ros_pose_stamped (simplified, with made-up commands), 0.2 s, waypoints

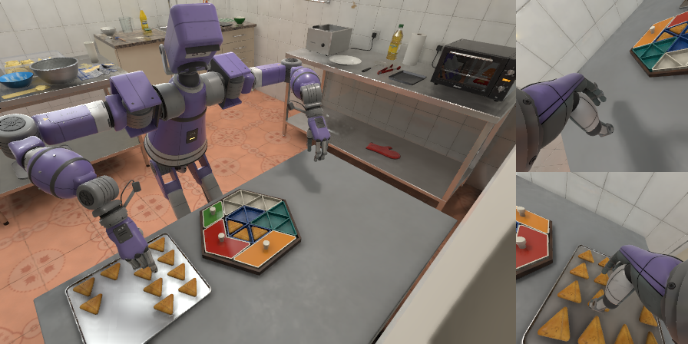R 431 -371 951, 2 18 -98, 99 -11 0, 40, tips 15 9 125, 15 85 125, 6 44 74, -10 40 66. L 439 299 1008, 0 0 -100, -94 35 0, 50, tips 15 -15 125, 24 -79 126, 7 -79 125, -10 -40 66. Base. Camera 948 -449 1602, -58 53 -62, 66 75 2
right_pose: {position: {x: 0.4311, y: -0.3714, z: 0.9512}, orientation: {x: -0.743, y: -0.663, z: -0.065, w: 0.060}}
right_gripper: {position: 0.0403}
right_thumb: {thumb_x: 0.0148, thumb_y: 0.0087, thumb_z: 0.1245}
right_index: {index_x: 0.0149, index_y: 0.0845, index_z: 0.1252}
right_middle: {middle_x: 0.0060, middle_y: 0.0436, middle_z: 0.0741}
right_ring: {ring_x: -0.0097, ring_y: 0.0401, ring_z: 0.0660}
left_pose: {position: {x: 0.4386, y: 0.2993, z: 1.0078}, orientation: {x: 0.570, y: -0.822, z: 0.001, w: 0.002}}
left_gripper: {position: 0.0497}
left_thumb: {thumb_x: 0.0150, thumb_y: -0.0145, thumb_z: 0.1246}
left_index: {index_x: 0.0241, index_y: -0.0793, index_z: 0.1259}
left_middle: {middle_x: 0.0065, middle_y: -0.0791, middle_z: 0.1255}
left_ring: {ring_x: -0.0101, ring_y: -0.0400, ring_z: 0.0659}
base: {forward: 0.0000, left: 0.0000, turn_left: 0.000}

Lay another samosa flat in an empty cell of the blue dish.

right_pose: {position: {x: 0.4283, y: -0.4229, z: 0.9512}, orientation: {x: -0.787, y: -0.614, z: -0.047, w: 0.038}}
right_gripper: {position: 0.0405}
right_thumb: {thumb_x: 0.0148, thumb_y: 0.0091, thumb_z: 0.1245}
right_index: {index_x: 0.0148, index_y: 0.0850, index_z: 0.1251}
right_middle: {middle_x: 0.0060, middle_y: 0.0437, middle_z: 0.0736}
right_ring: {ring_x: -0.0097, ring_y: 0.0400, ring_z: 0.0658}
left_pose: {position: {x: 0.4386, y: 0.2990, z: 1.0080}, orientation: {x: 0.570, y: -0.822, z: 0.001, w: 0.002}}
left_gripper: {position: 0.0494}
left_thumb: {thumb_x: 0.0151, thumb_y: -0.0143, thumb_z: 0.1246}
left_index: {index_x: 0.0241, index_y: -0.0794, index_z: 0.1259}
left_middle: {middle_x: 0.0062, middle_y: -0.0790, middle_z: 0.1254}
left_ring: {ring_x: -0.0101, ring_y: -0.0399, ring_z: 0.0659}
base: {forward: -0.0001, left: 0.0000, turn_left: 0.000}
